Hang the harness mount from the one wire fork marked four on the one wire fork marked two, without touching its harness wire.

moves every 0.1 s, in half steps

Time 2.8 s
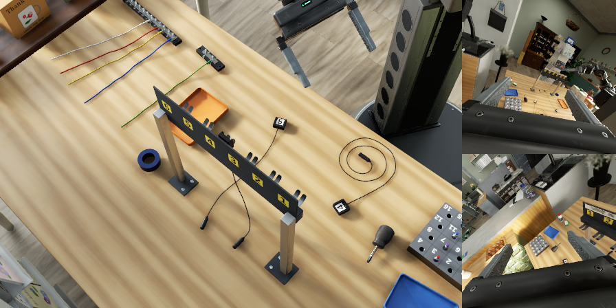C559 R531677392545550426411528465110e486671498 L677668400412507453453476585110e787692457

R500500500500500500493
R496504499502504501500
R487510500503508502485
R477518500505516504500
R467526500506524505493
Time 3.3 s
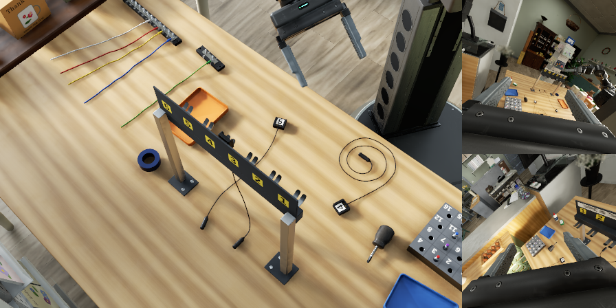C559 R528679392538552424408527473089e486670499 L677668400412507453453476585110e787692457

R458534498508530506500
R451540498509534507492
R450542496512536507500
R448542498512538507493
R450540499511538509500
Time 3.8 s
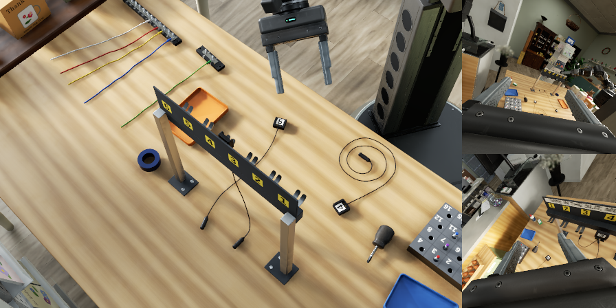C559 R516690391511561421403523504073e487665501 L677668400412507453453476585110e787692457

R449540501511536509492
R449540501511536509500
R448542502511538509493
R449540504511538509500e491476460
R449538504511536509494e493470454
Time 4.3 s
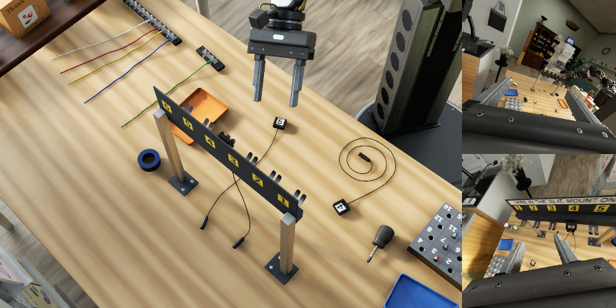C559 R503700391482568429408514536052e486659494 L677668400412507453453476585110e787692457

R449538504511536509500e498452450
R451540505511536509500e501442443
R456536504509534507500e502442441
R463530502509528507500e503448444
R470524502508522506500e505456451
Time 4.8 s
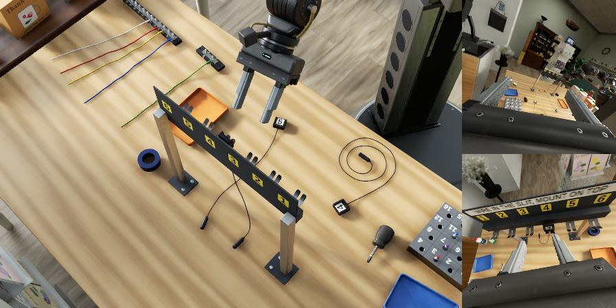C559 R492709392459572443421504561052e486646481 L677668400412507453453476585110e787692457

R478518503505518504500e505470461
R483512502503512502500e505478471
R488510503503508502500e504482478
R490506503502506501500e507482485
R493504502502506501500e507482485
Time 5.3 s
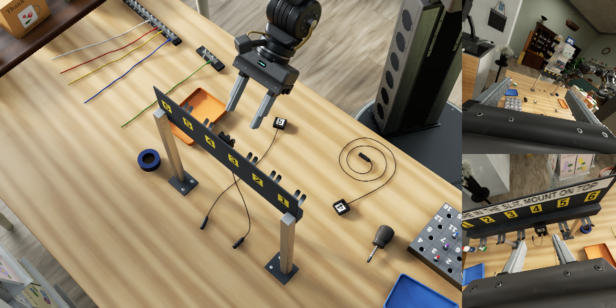C559 R488712392453572449427501569052e487640474 L677668400412507453453476585110e787692457

R494502501e507482491
R496504499502504501500e506482489
R497502500e506486489
hold
hold
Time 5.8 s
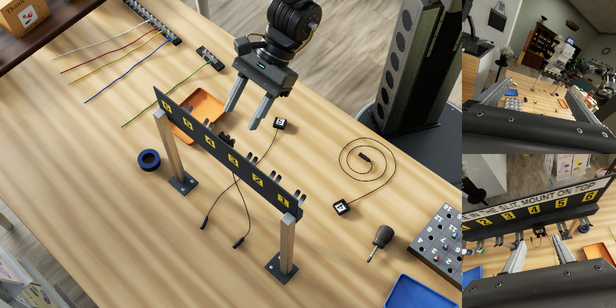C559 R487712392451572451429500570052e489636471 L677668400412507453453476585110e787692457

hold
R491508493
R478518483
R470528477
R468532476
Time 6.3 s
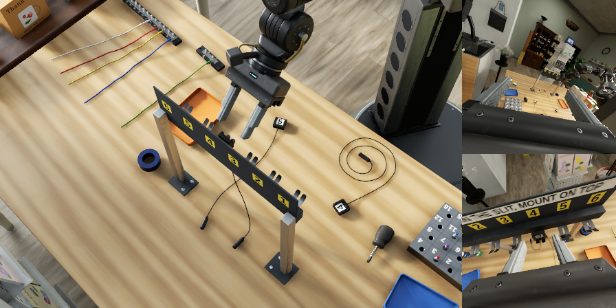C559 R483716389451573451429500570052e487640471 L677668400412507453453476585110e787692457

R473530476
R481526483
R487518487
R492512491
hold
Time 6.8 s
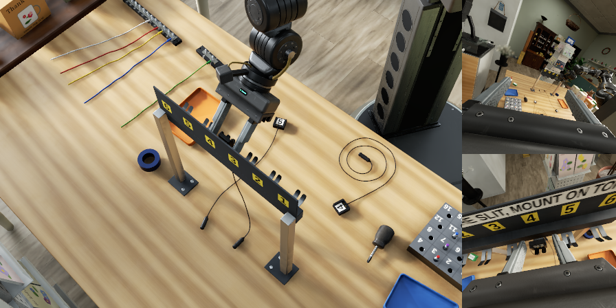C559 R479722385451572451429500570052e486645469 L677668400412507453453476585110e787692457

R498502499
hold
R500500500500500500460
R500500500500500500460
R500500500500500500460
R500500500500500500460
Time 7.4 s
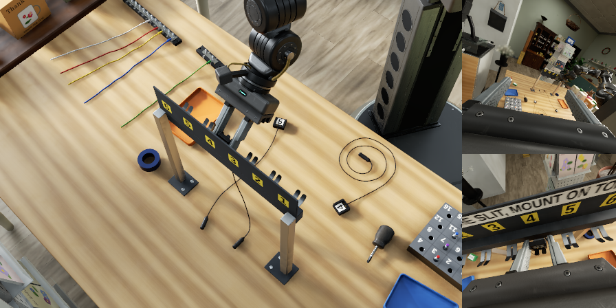C559 R479722385451572451429500570030e486645469 L677668400412507453453476585110e787692457

R500500500500500500467
hold
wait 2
R502490501
R503482502
R508480509
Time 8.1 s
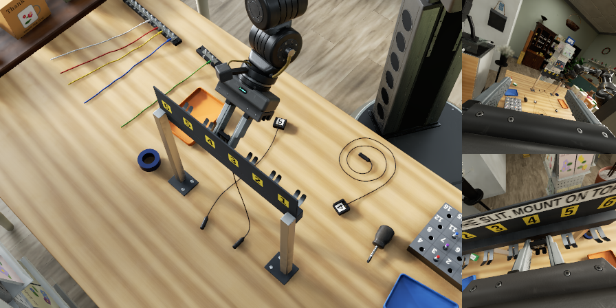C559 R479720385451572451429500570029e486644469 L677668400412507453453476585110e787692457

R515486517
R524492524
R530496526
R543500513
R551500494e503494447
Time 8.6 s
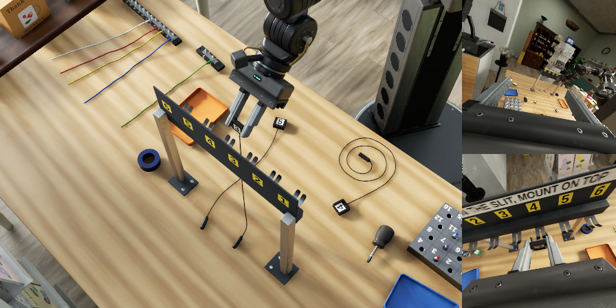C559 R487718390452572451429500570029e487641469 L677668400412507453453476585110e787692457

R553500470e508486421
R553500455e516480404
R555502449e518490398
R555500449e523494402
R550500448e535478406
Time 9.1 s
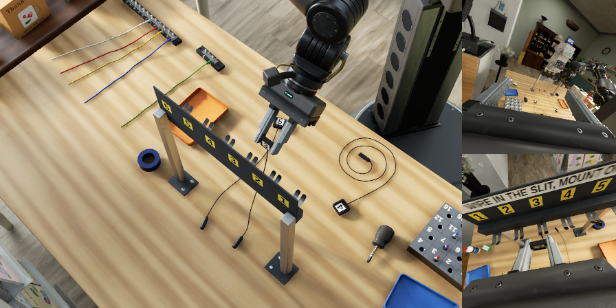C559 R500718379451573451429500571029e491638446 L677668400412507453453476585110e787692457

R545500449e554446413
R534500453e555442432
R517500462e535464464
R503498477e513486490
R496500492e502496501
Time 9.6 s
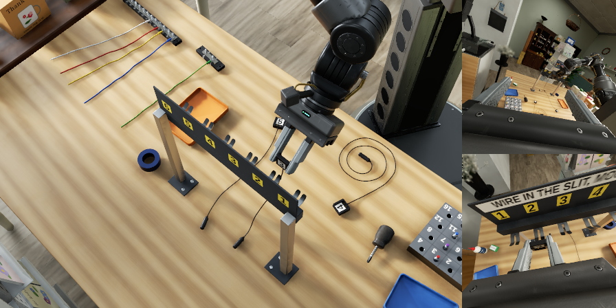C559 R506718369451573451429500570029e502628431 L677668400412507453453475585110e787692457

Re499498502
hold
R503500500
hold
hold
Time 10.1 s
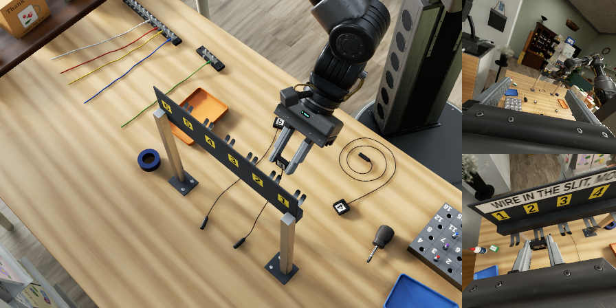C559 R506718369451572451429500570029e502628431 L677668400412507453453476585110e787692457

hold
hold
hold
hold
hold
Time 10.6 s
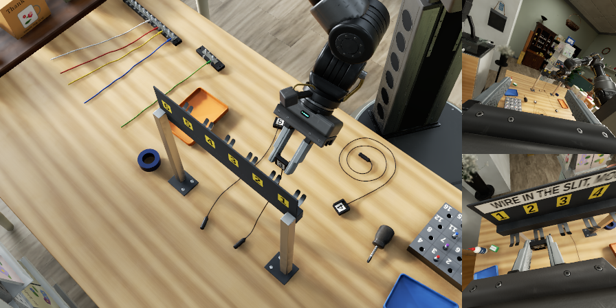C559 R506718369451572451429500570029e502628431 L677668400412507453453476585110e787692457

hold
hold
hold
hold
hold
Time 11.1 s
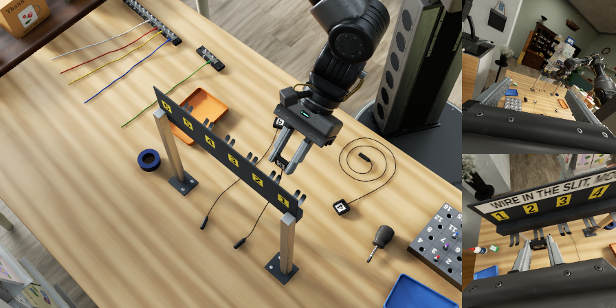C559 R505718369451572451429500570029e502628431 L677668400412507453453476585110e787692457

hold
hold
hold
hold
hold
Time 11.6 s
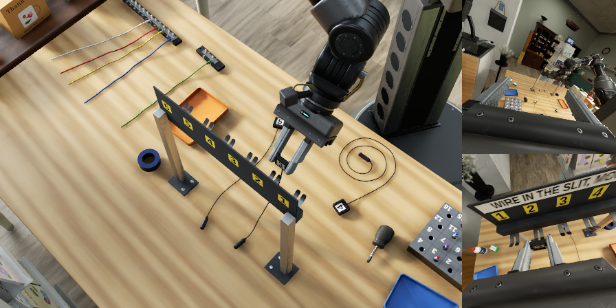C559 R505718369451572451429500570029e502628431 L677668400412507453453476585110e787692457

hold
hold
hold
hold
hold
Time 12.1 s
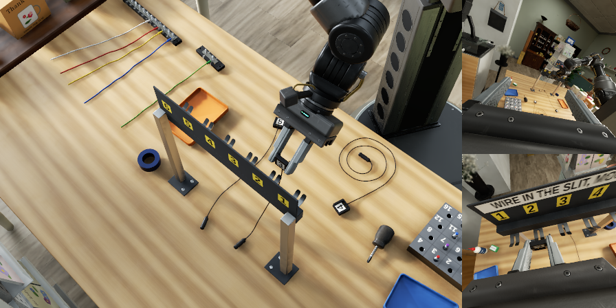C559 R505718369451572451429500570029e502628431 L677668400412507453453476585110e787692457

hold
hold
hold
hold
R492500494
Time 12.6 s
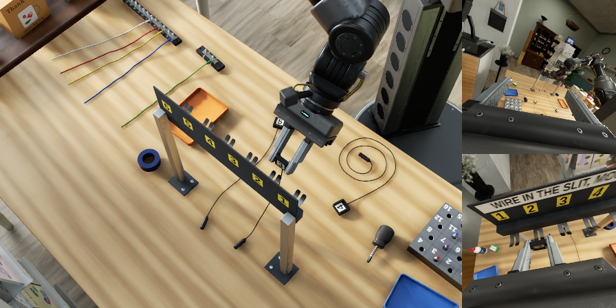C559 R505718369451572451429500570029e502628431 L677668400412507453453476585110e787692457

R485498486
R481500483
R481500483
R482502481
R485502483
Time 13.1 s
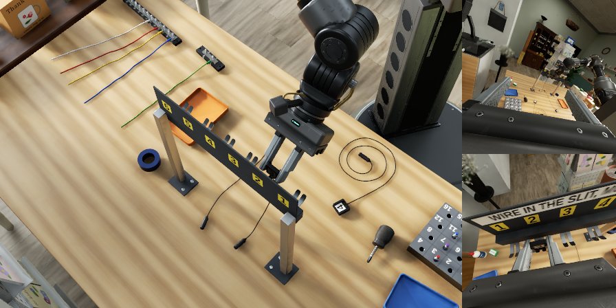C559 R501719365451573451429500570029e499631432 L677668400412507453453476585110e787692457

R490508490
R496512495
R497512498
R498510499
R500510500
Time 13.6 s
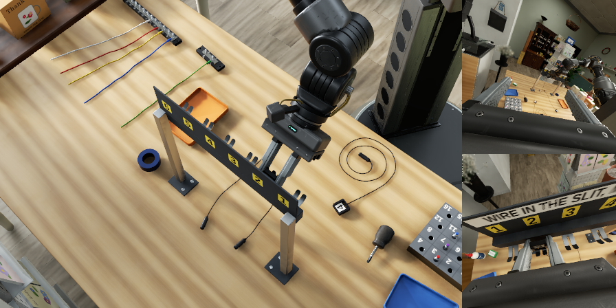C559 R500721364451572451429500570029e498634432 L677668400412507453453476585110e787692457

R500508500
hold
R500502500
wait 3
R500500500501500498523
hold
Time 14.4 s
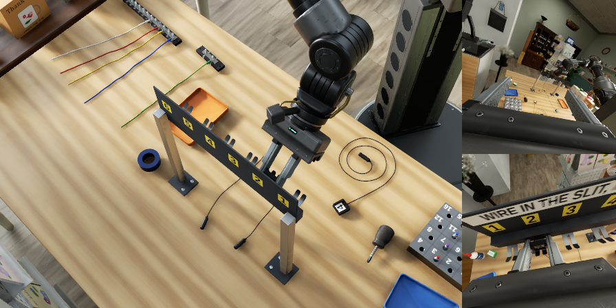C559 R500722364452573451429500570029e498634431 L677668400412507453453476585110e787692457

hold
hold
hold
hold
R504494505
R511482511
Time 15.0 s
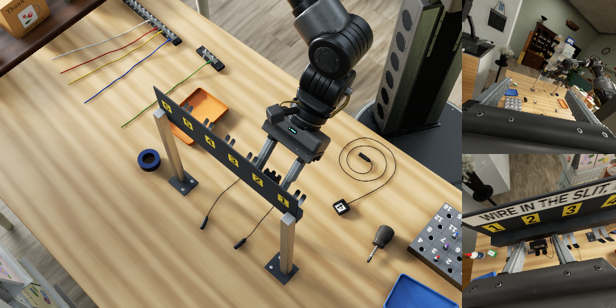C559 R500722364452573451429500570052e498634432 L677668400412507453453476585110e787692457

R521466522
R533450533
R539440541
R541438542e551416516
R536446535e556416516
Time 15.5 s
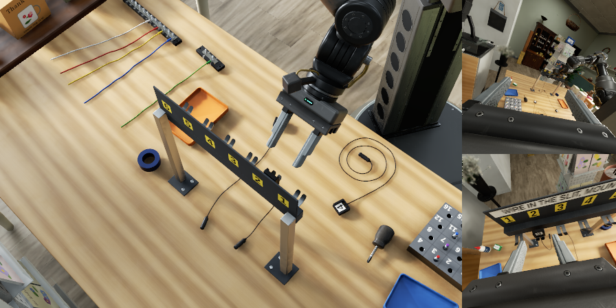C559 R508710372452573451429500570052e505621435 L677668400412507453453476585110e787692457

R528458526e543438516
R518476516
R505490506500500500500
hold
hold
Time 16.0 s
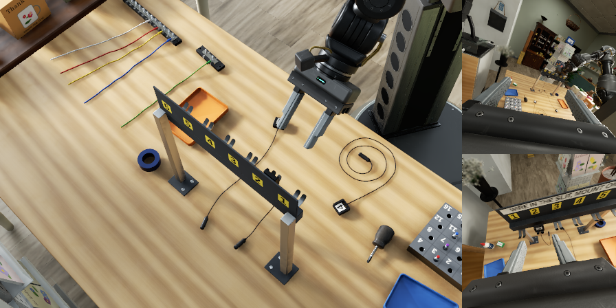C559 R512704376452573451429500570052e511612438 L677668400412507453453476585110e787692457

R500500500
hold
hold
hold
hold
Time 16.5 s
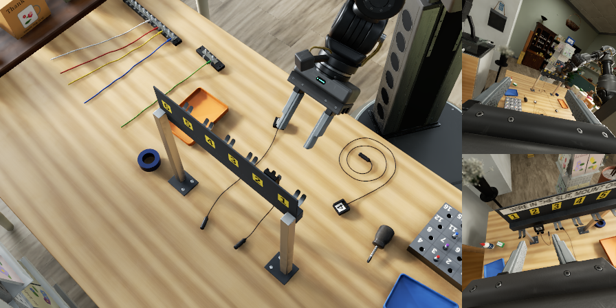C559 R512704376452573451429500570052e511612438 L677668400412507453453476585110e787692457

hold
hold
hold
hold
hold
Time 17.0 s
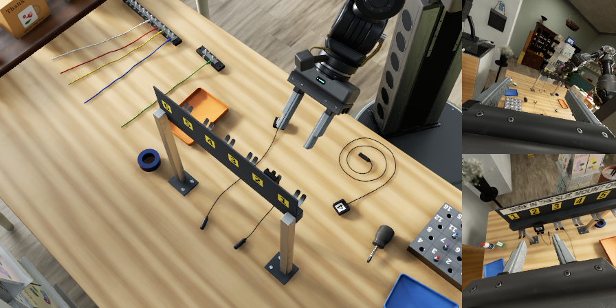C559 R512704376452573451429500570052e511612438 L677668400412507453453476585110e787692457

hold
hold
hold
hold
hold
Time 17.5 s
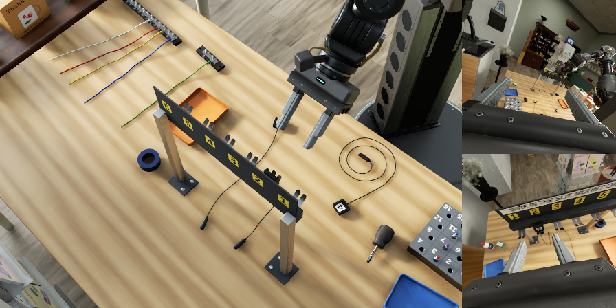C559 R512704376452573451429500570052e511612438 L677668400412507453453476585110e787692457

done
